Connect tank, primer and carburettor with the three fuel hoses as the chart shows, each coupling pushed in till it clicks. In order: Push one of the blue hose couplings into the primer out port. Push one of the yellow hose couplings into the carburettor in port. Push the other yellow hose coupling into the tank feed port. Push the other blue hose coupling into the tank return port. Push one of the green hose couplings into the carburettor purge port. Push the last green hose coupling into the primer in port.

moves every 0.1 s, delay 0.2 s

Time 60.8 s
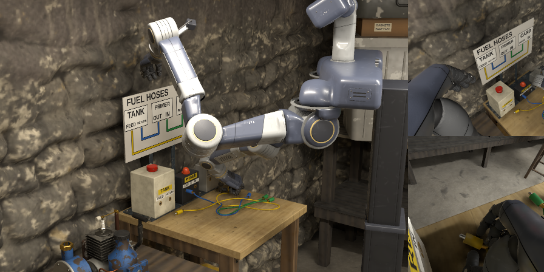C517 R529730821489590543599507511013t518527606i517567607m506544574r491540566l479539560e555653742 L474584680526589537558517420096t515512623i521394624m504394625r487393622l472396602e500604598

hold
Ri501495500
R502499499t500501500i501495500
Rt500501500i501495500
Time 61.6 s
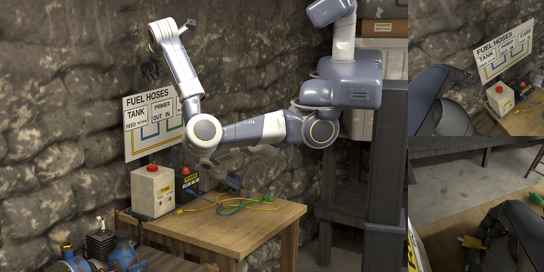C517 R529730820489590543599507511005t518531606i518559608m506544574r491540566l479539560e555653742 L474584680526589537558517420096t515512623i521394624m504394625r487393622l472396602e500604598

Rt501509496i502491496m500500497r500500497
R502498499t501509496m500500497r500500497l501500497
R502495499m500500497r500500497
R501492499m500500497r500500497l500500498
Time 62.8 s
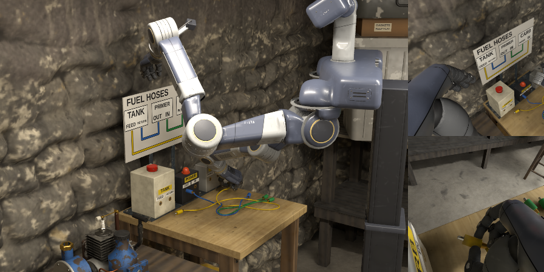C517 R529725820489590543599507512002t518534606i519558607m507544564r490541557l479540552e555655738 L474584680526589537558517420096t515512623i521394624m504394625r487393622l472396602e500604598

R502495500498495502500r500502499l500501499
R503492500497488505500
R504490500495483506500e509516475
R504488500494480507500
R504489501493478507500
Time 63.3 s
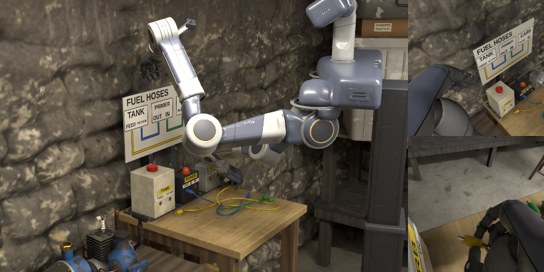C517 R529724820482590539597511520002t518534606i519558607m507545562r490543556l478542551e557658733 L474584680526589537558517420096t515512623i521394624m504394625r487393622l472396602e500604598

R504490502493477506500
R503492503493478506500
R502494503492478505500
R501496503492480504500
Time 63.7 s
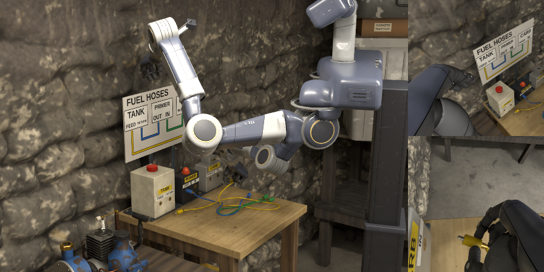C517 R529719820463590522585523547002t518534606i519558607m507545562r490543556l478542550e562664726 L474584680526589537558517420096t515512623i521394624m504394625r487393622l472396602e500604598

R500497503494484503500
R499499502496488502500
R499500502497492501500
hold
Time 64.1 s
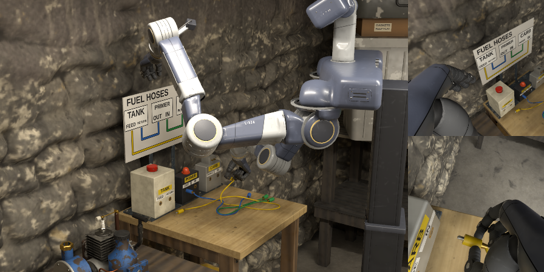C517 R529717821454589502568534565002t518534606i519558607m507545562r490543556l478542550e563664728 L474584680526589537558517420096t515512623i521394624m504394625r487393622l472396602e500604598

hold
R501499499500500501500
hold
hold
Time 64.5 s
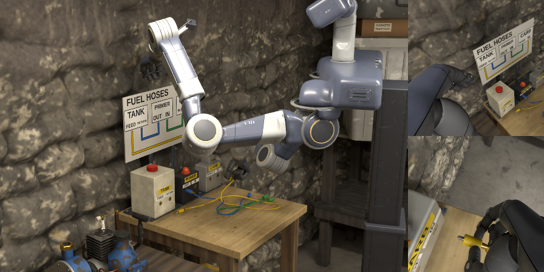C517 R529718821453588494561537570002t518534606i519558607m507545562r490543556l478542550e562663730 L474584680526589537558517420096t515512623i521394624m504394625r487393622l472396602e500604598

hold
hold
Rt502509496
hold
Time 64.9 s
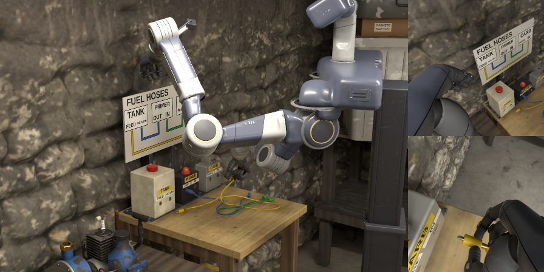C517 R528717821453588494561538570002t518534606i519558607m507545562r490543556l478542550e562663730 L474584680526589537558517420096t515512623i521394624m504394625r487393622l472396602e500604598

R501499500
R497499503499499499500
R493499505498498498500
R491499507499498498500
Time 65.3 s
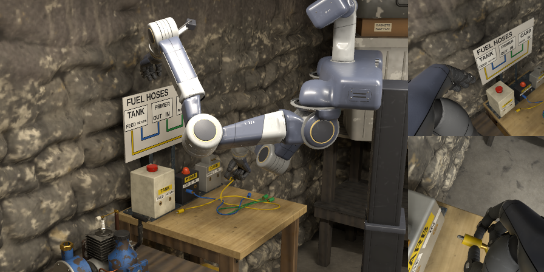C517 R529718821453588494561538570002t518534606i519558607m507545562r490543556l478542550e562663730 L474584680526589537558517420096t515512623i521394624m504394625r487393622l472396602e500604598

R491500507499499498500
R492499505
R495498504
R497499503
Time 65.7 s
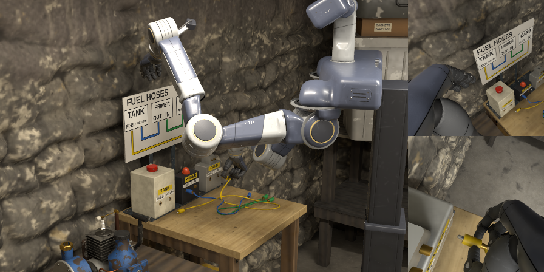C517 R525718824456589491561537570002t519534606i519558607m507545562r490543556l478542550e560660735 L474584680526589537558517420096t515512623i521394624m504394625r487393622l472396602e500604598

R496499502
R496499502
R497498502
R498499502
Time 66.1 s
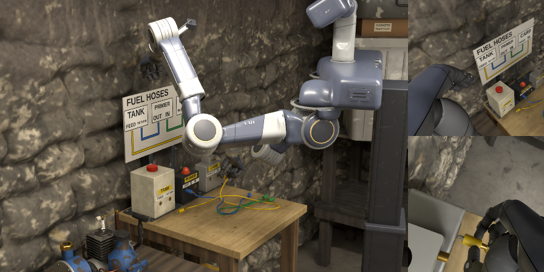C517 R523718826456589491561537570002t519534606i519558607m507545562r490543556l478542550e558658738 L474584680526589537558517420096t515512623i521394624m504394625r487393622l472396602e500604598

hold
hold
R499498500
hold
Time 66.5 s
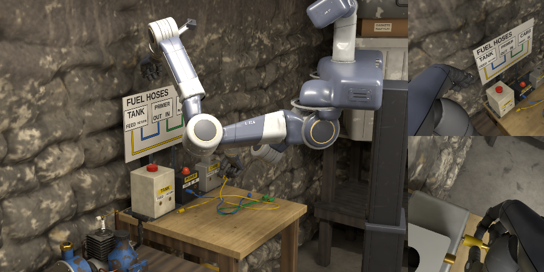C517 R522718826456589491561537570002t518534606i519558607m507545562r490543556l478542550e558657739 L474584680525589537558517420096t515512623i521394624m504394625r487393622l472396602e500604598

R499499500
Rt503512494i501488494m500500501l500500501
R499498500t504519489i503482489r500500501
R498498500t504520488
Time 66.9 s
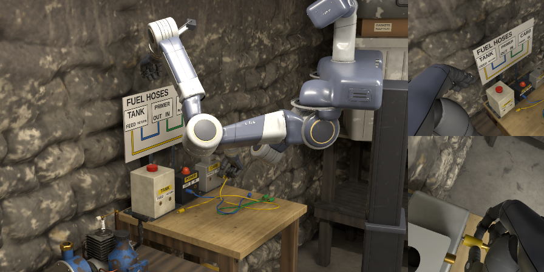C517 R522718826456589491561537570002t518534606i519558607m507545562r490543556l478542550e558657739 L474584680526589537558517420096t515512623i521394624m504394625r487393622l472396602e500604598

R497498501t504521488i504481488
R495497502r500500499
R491496503m500500499
R487496504
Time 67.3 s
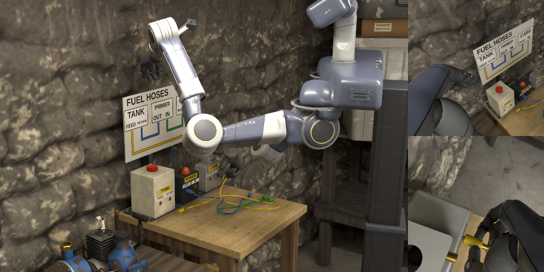C517 R521717826456589491561537570002t518534606i518557607m507545563r490543557l478542551e558657739 L474584680525589537558517420096t515512623i521394624m504394625r487393622l472396602e500604598

R487496504
R487496504t503520488i504480487
R487496504
R489496503501499501500
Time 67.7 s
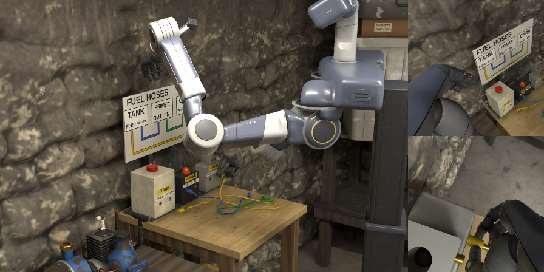C517 R520717827456590491562537569001t517535606i518558608m507545562r490543556l478542551e557655741 L475584680525589537557517420096t515512623i521394624m504394625r487393622l472396602e500604598

hold
hold
R490496501
hold
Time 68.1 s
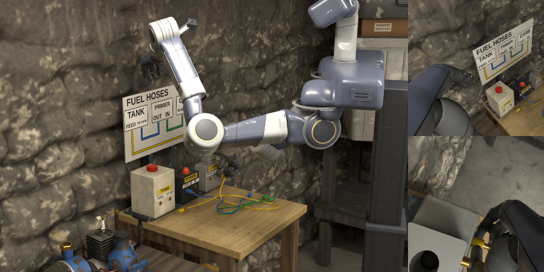C517 R519717828456589491562537569001t515536605i518559608m507545562r490543556l478542551e557655741 L475584680525589537558517420096t515512623i521394624m504394625r487393622l472396602e500604598

R491496501
R495497500
R499498499
R502499498
R503500498
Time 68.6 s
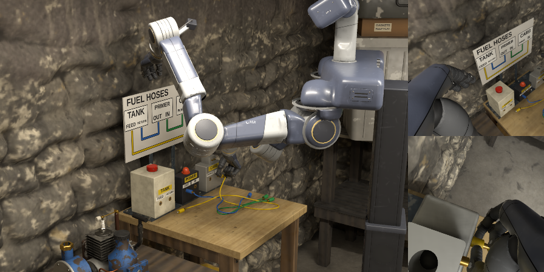C517 R519717828456589491562537569001t515536605i518559608m507545562r490543556l478542551e557655741 L475584680525589537558517420096t515512623i521394624m504394625r487393622l472396602e500604598

R503500498
hold
hold
hold
R501499499t501514492i502486492
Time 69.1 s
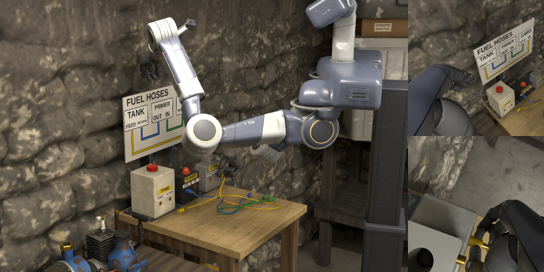C517 R520717827456589491561537570001t517535606i519558608m507545562r490543556l478542551e557656740 L474584680525589537558517420096t515512623i521394624m504394625r487393622l472396602e500604598

R500499499t500503498i500496498
Rt500499500i499501500
Rt500498501i499502500
Rt500497500i500503500
R501497499t500495499i499505499m500500501r500499501l500500501
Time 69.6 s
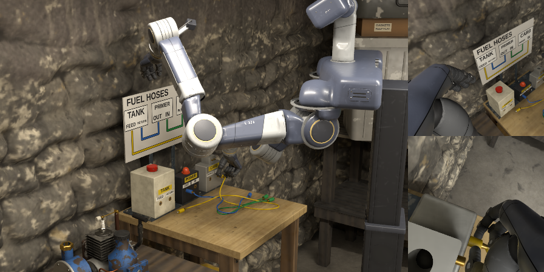C517 R520717827456589491561537570003t517534606i519559608m507545562r490543556l478542551e558656740 L474584680525589537558517420096t515512623i521394624m504394625r487393622l472396602e500604598

R506491496t500492501i499507499m500499505r500498504l501498503
R511485491501499500500t500496500i499505499m500499506r500499503l501498505
R511482482505493500500i499502500m500500506r500499506
R508482473511487499500m500500506l500500503
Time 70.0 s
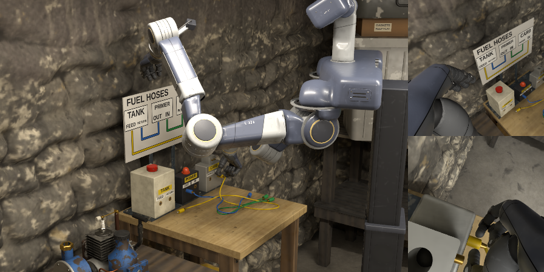C517 R521716827456589491561537570011t517528606i518565608m507544564r490542557l478541553e558657739 L474584680526589537558517420096t515512623i521394624m504394625r487393622l472396602e500604598

R498485462514482500500m500500505r500500504e526526456
R486488454515479501500m500500504r500500502l500500502
R477494451513478501500r500500502
R472499451510479502500
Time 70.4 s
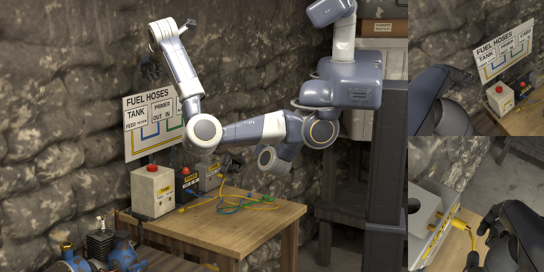C517 R524709818458590495551528581014t517527606i517567608m507544571r490541563l478540557e565666724 L474584680526589537558517420096t515512623i521394624m504394625r487393622l472396602e500604598

R469503453508481502500
R467506455507482502500r500499501l501499501
R467508456505482501500
R467510457504481500500
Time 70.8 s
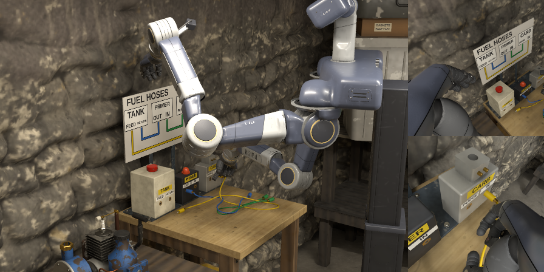C517 R511708795457590499519511598014t517527606i517567608m507544574r490541565l478540559e580674712 L474584680526589537558517420096t515512623i521394624m504394625r487393622l472396602e500604598

R465513458504480500500
R466516460504479499500
R472517468503479499500
R479517477502480498500
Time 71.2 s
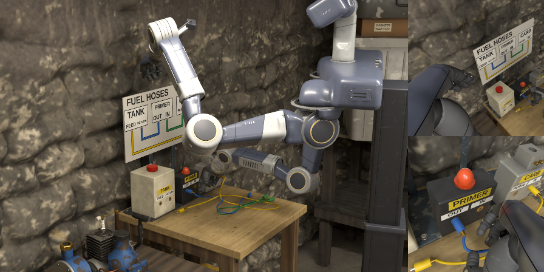C517 R495712777458590493491503600014t517527606i517567608m507544574r490540566l479539559e585675710 L474584680526589537558517420096t515512623i521394624m504394625r487393622l472396602e500604598

R488516487501485498500
R495512494501491499500
R499506498500496500500
hold
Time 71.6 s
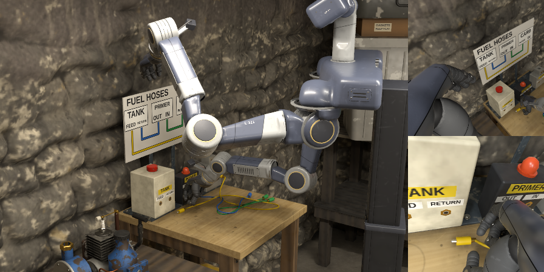C517 R485719766463592486465500594014t517527606i517567608m507544574r490540566l479539559e583675711 L474584680526589537558517420096t515512623i521394624m504394625r487393622l472396602e500604598

hold
R502500500
R501500500
R496501502
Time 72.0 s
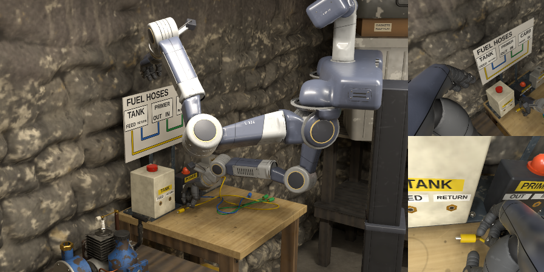C517 R484722765465592484460500592014t517527606i517567608m507544574r490540566l479539559e583674711 L474584680526589537558517420096t515512623i521394624m504394625r487393622l472396602e500604598

R491503504500499500500
R490506504
R491508503
R494509503
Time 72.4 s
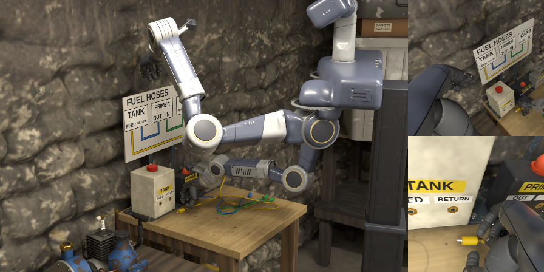C517 R483723766465592484460501591014t517527606i517567608m507544574r490540566l479539559e581674711 L474584680525589537558517420096t515512623i521394624m504394625r487393622l472396602e500604598

R498510502
R500510500
R502509498500499501500
R503507498500498501500
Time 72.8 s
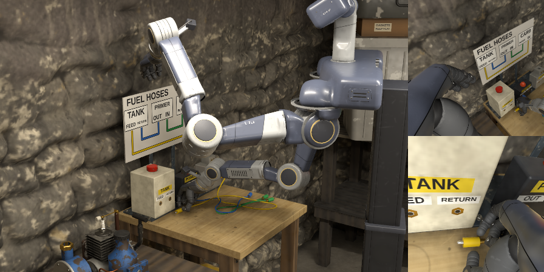C517 R480727767465592484460500591014t517527606i517567608m507544574r490540566l479539559e577673712 L474584680525589537558517420096t515512623i521394624m504394625r487393622l472396602e500604598

R505506496500497500500
R507504496500496500500
R507502496499494500500l501501501
R507500496499493500500
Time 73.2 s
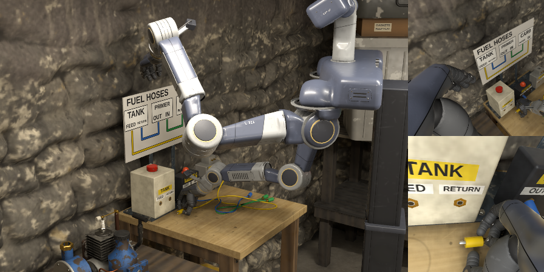C517 R480730766465592484457499590014t517527606i517567608m507544574r490540566l479539559e579673712 L474584680526589537558517420096t515512623i521394624m504394625r487393622l472396602e500604598

R506501497500493500500
R504500498
hold
hold
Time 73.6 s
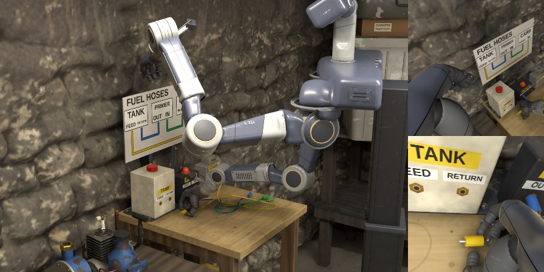C517 R483731764467592481449500586013t517527606i517567608m507544574r490540566l479540560e582674713 L474584680526589537558517420096t515512623i521394624m504394625r487393622l472396602e500604598

Rl500499499
hold
R501500500
R501500500499496500500r500501500
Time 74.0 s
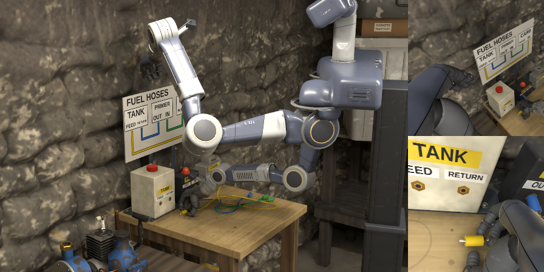C517 R483731764467592480448500586013t517527606i517567608m507544574r490540566l479539560e582674713 L474584680526589537558517420096t515512623i521394624m504394625r487393622l472396602e500604598

R502500499499489500500
R503500499500484500500
R503500499501483500500m499499500
R503500499501485499500i500499500l500500501
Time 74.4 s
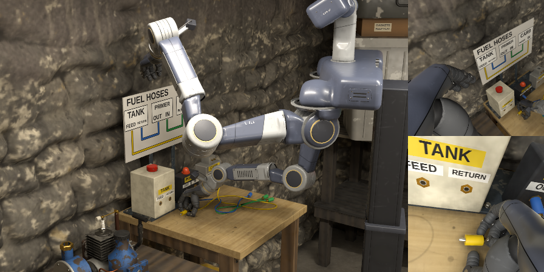C517 R484731763469592476440500580013t517527606i517567608m507544574r490541566l479539559e583674714 L474584680526589537558517420096t515512623i521394624m504394625r487393622l472396602e500604598

R503500499501488499500t500500501
R502500500500492500500
R501500500500496500500m500501500l500501500
Rt499499501r500499500
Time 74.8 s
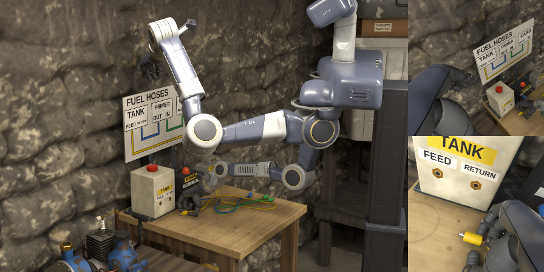C517 R485731763475593472425500566012t518528606i517567607m506543574r490541566l479539560e582674717 L474584680526589537558517420096t515512623i521394624m504394625r487393622l472396602e500604598

Rt499498501
hold
R500500500t499504500i500495500
R499500499
R499500498i501495500
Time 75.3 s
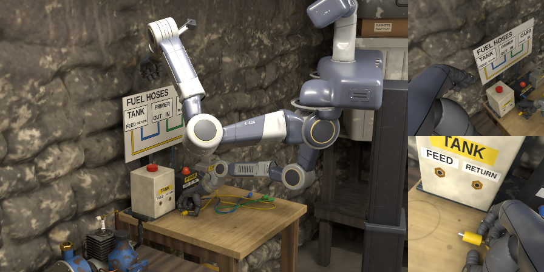C517 R485731763475593472424500565012t518528606i517567608m506544574r490540566l479539560e582674718 L474584680526589537558517420096t515512623i521394624m504394625r487393622l472396602e500604598

Ri501495500
Rt500502500i501495500
Ri500495500
Rt500500499i500498499
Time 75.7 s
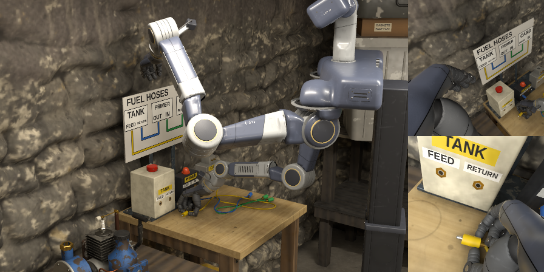C517 R485731762475593472424500565005t517532606i518561608m506544574r490540566l479540560e582674718 L474584680525589537558517420096t515512623i521394624m504394625r487393622l472396602e500604598

Rt501505498i501494497m500500498r500501498l500500498
Rt501510496i502490495m501500497r500500497
Rt501511496i502489495m501500497r500500497l501500497
Rm500500497r500500497
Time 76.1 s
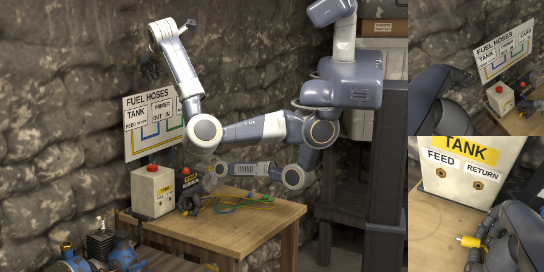C517 R485731762475593472424499565004t518532606i519559608m506544573r490540566l479540559e582674718 L474584680526589537558517420096t515512623i521394624m504394625r487393622l472396602e500604598

R500499499t501511495m500500497r500500497l501501498
R500497498i501489494m500500497r500500497l500500498
R501494496m500500497r500500497l500500498
R502491494
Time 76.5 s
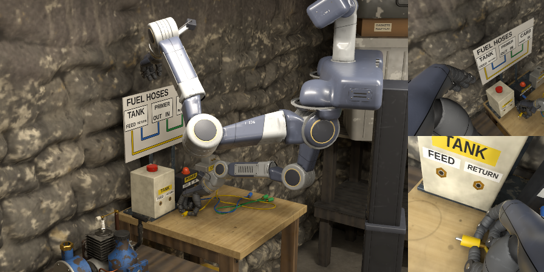C517 R485731762475593472424499565002t518534606i519558608m506544570r490540562l479540556e582674717 L474584680525589537558517420096t515512623i521394624m504394625r487393622l472396602e500604598

R504488492m500500497r500501497l500501498
R504486492
R504487491t501507497i502492496m500500497l500501498
R504490494t500505498i501494497m500501498r499501499l500501498
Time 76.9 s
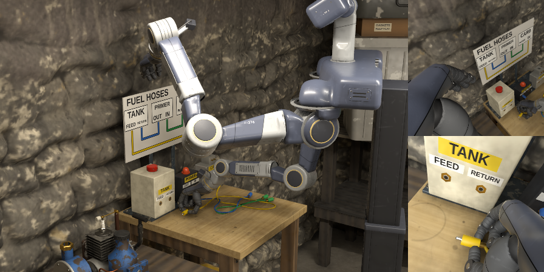C517 R485727760475593472424500565002t518534606i518558608m506544566r490540559l479540554e584675716 L474584680526589537558517420096t515512623i521394624m504394625r487393622l472396602e500604598

R503495497
Ri501494497r500501499
Rr500502499
hold
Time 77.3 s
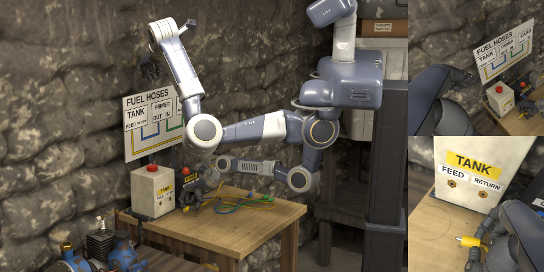C517 R486723758476593472424500565003t517534606i518558608m506545563r490541557l478541551e587676715 L474584680525589537558517420096t515512623i521394624m504394625r487393622l472396602e500604598

R497497495
R490493486
R483489475
R478486466
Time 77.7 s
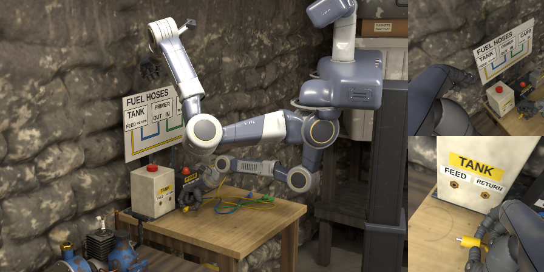C517 R485723756476593472424500565003t517534606i518558608m506545563r490543556l478542551e586675715 L474584680526589537558517420096t515512623i521394624m504394625r487393622l472396602e500604598

R478487465500505500500
R481489470499513500500
R486492477499521499500
R490493483498528499500t501505498i501493497e485493482
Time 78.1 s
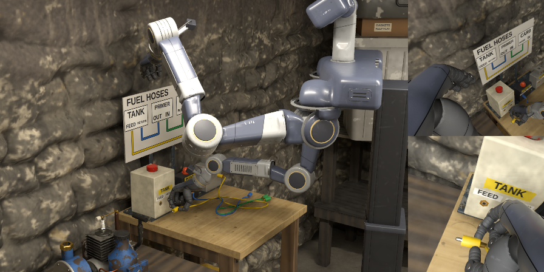C517 R475718743474593473427500569003t517534606i518558608m506545563r490543556l478542551e583675713 L474584680526589537558517420096t515512623i521394624m504394625r487393622l472396602e500604598

R493495488496531498500e481491481
R495497491495531498500t502507497i502492496
R496498495494531498500t502508496i502491495
R497499497492530498500t502509496i502490495
